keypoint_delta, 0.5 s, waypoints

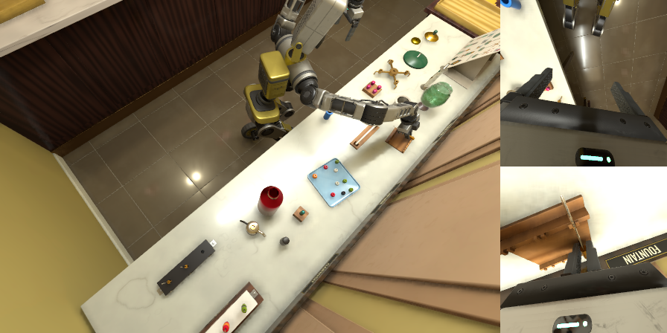R 884 1060 627, 51 84 -20, 64 -21 74, 11. L 478 781 1046, 0 100 0, -29 0 96, 110. Base. Camera 1905, 3 92 38, 100 -4 0

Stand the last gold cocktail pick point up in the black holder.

R499456499508498508494502492 B500500500
